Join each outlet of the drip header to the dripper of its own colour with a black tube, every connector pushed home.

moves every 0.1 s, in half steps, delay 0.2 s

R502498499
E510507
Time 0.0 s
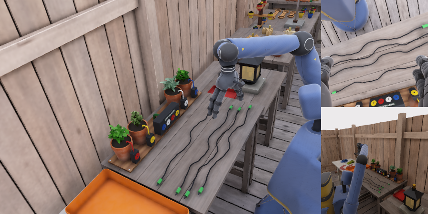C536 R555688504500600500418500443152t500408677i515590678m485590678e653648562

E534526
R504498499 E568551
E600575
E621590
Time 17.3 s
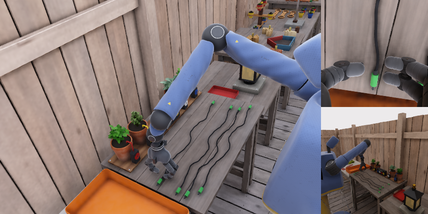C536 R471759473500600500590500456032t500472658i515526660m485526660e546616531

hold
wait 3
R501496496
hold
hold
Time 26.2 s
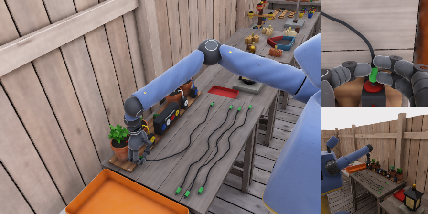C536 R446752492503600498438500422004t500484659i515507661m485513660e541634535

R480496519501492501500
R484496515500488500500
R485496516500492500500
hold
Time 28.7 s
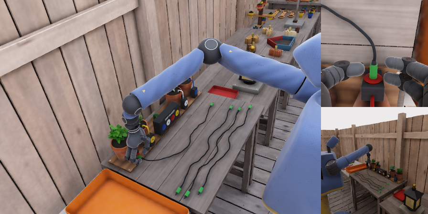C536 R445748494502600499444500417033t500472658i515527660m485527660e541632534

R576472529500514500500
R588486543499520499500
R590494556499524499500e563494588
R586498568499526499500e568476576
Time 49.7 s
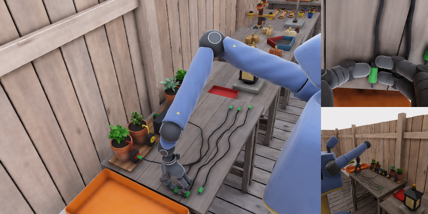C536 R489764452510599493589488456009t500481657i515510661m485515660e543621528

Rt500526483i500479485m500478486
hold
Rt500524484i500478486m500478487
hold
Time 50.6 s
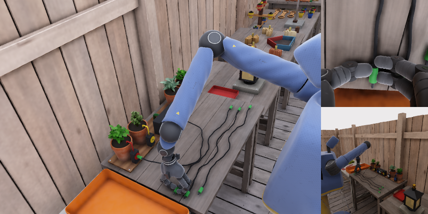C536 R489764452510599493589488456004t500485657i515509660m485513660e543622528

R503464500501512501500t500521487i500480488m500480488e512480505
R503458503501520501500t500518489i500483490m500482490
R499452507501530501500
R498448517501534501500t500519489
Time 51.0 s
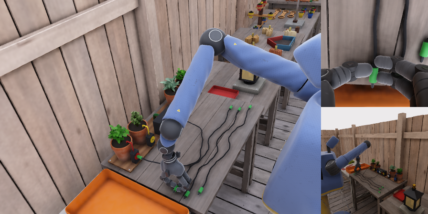C536 R489760452510599494587488452004t500485657i515509660m485513660e544619529

R498448528501536501500t500521486i500481487m500480488
R496454543501536501500t500523484i500479485m500478486
R494462557503536500500t500521486i500480487m500480488
R493476567503536500500e530494544
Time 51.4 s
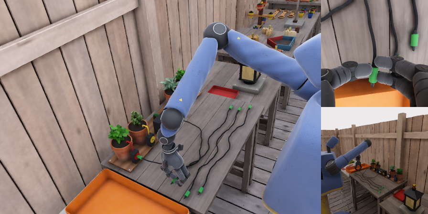C536 R488750455507600493573490433004t500485658i515509661m485514661e549615535

R492488571503536500500t500519489i500483489m500482490e529500545
R492494571504536501500e526506546
R490496570504536501500e525510544
R492498568504536501500t500520487i500481488m500481488e523514543
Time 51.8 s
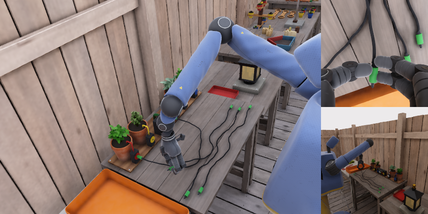C536 R487744469504600493553491415004t500485658i515509661m485514661e556613545

R492498568504536501500e523512540
R492498568503536500500e523510537
R492498568503536500500t500519488i500482489m500482489e523510534
R490500570504536501500e520514532
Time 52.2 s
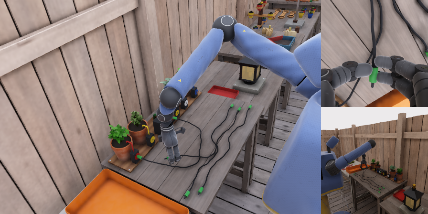C536 R484744487501600494525494403004t500485658i515509661m485514661e563616556

R487500570504536501500t500520487i500481488m500480488e518514530
R484504567504534498500e512516525
R480508563504536498500t500519488i500482489m500481489e506520520
R477514555504536498500e501524514
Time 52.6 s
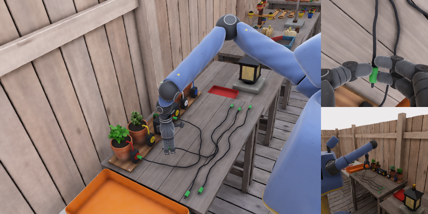C536 R482744500500600496501496400004t500485658i515509661m485514661e567617562

R475516548506536500500t500520487i500481488e495526509
R475518536504536501500e490526505
R476518527503536500500t500521486i500480487m500479488
R480516519504534498500t500524484i500478485m500477486
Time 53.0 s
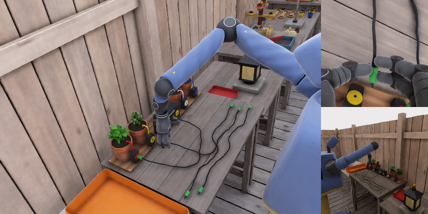C536 R477748515500600498471498404004t500485658i515509661m485514661e567623565

R482514514504532498500t500526481i500476483m500475484
R485512508503524500500t500525483i500477485m500477485
R487508505501514501500t500523485i500479486m500479487
R493502502501506501500t500520488i500482489m500481489
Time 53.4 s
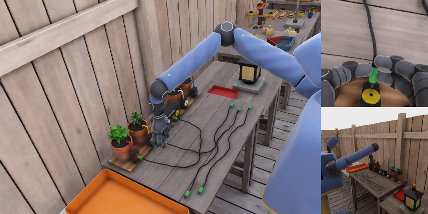C536 R473751519500600500450500413004t500485658i515508661m485513661e564627565

Rt500519488
hold
hold
hold
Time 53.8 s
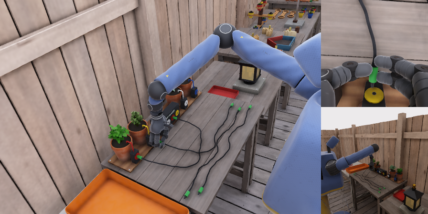C536 R471753520500600500445500417004t500485658i515508661m485513661e564629565

hold
R494498497497500494500
R489496498494498492500
R486496501
R486498503
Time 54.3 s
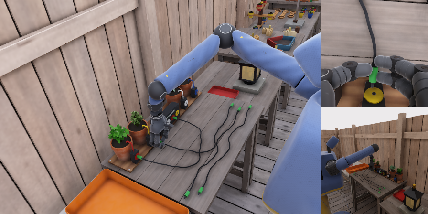C536 R471752520501600499445500416004t500485658i515508661m485513661e563629564

R486498506
R487498505
R490498505
R492498503
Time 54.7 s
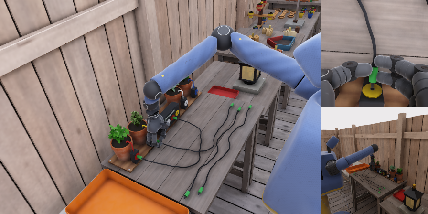C536 R468752521504600497446500416004t500485658i515508661m485513661e561630562

Rt500521487i500481488m500480488
Rt500523484i500479486m500478486
Rt500525482i500477484m500476484
Rt500526481i500476483m500475484
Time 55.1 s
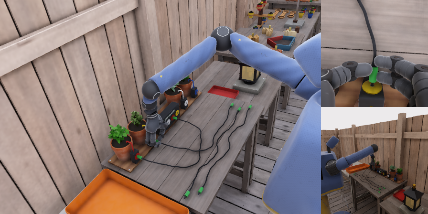C536 R466752522504600497446500416004t500485658i515508661m485513661e560631562

R496496502
R489496506
R482494511
R481494512
R478494515
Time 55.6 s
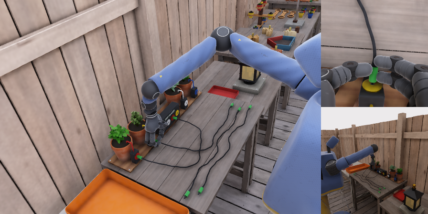C536 R465752522504600497446500416003t500485658i515508661m485513661e560631561

R478496515500492500500e486496482
R482496514501488501500
R482496514501490501500
hold
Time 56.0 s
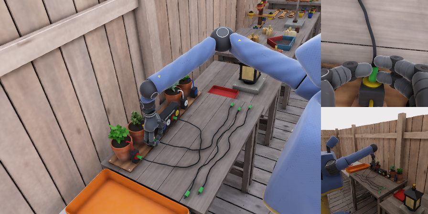C536 R464752523504600498450500413003t500485659i515508661m485512662e558630559

hold
R492498506
R501498499
R504496496
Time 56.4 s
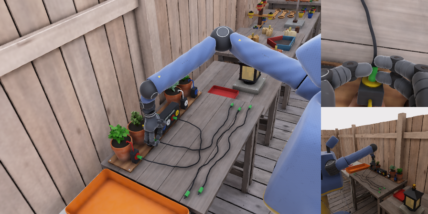C536 R464752523504600498452500413003t500485659i515508661m485512662e558630559

R505496494
R505496494
hold
hold
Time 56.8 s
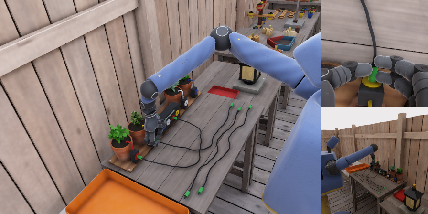C536 R464752523504600498451500413003t500485659i515508661m485512662e559629560

R503496497t500524483i500479486m500479486
R500496497t500511491i500494493m500492492
Rt500494499i500512498m500508497
R500498497t500488500i500518499m500514498
Rt500486501i500519500m500515500
Ri500512501
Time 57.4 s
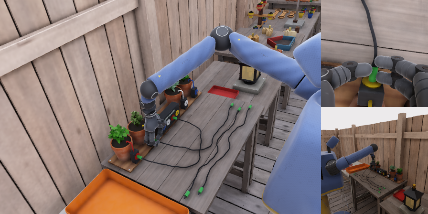C536 R464752523504600498452500412006t500484658i515511660m485514660e559629560

Rt500496501i500504501m500504501
Rt500500501
Rt500501500i500499500m500499500
hold
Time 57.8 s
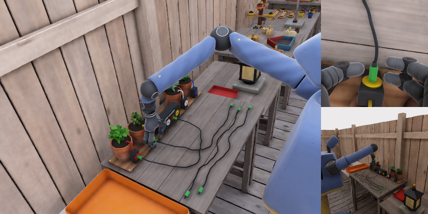C536 R464752523504600498452500412035t500471658i515528660m485528660e559629560

hold
hold
R503482494
R508468494
R522454496500502500500
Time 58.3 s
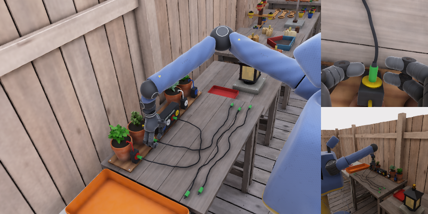C536 R464752523504600498452500412033t500472658i515527660m485527660e559629560

R540450501500504500500
R567462510500512500500e550474540
R590478517500520500500
R602488528500528500500
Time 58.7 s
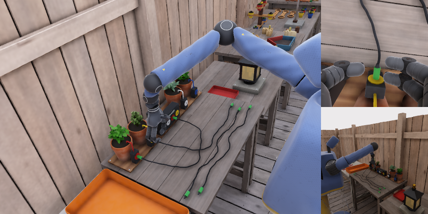C536 R470743523503600498450500414033t500472658i515527660m485527660e564624563

R602496539500532497500
R601500549500536497500e585506570
R597500557501536499500e591506567
R595498560501534499500e593508564
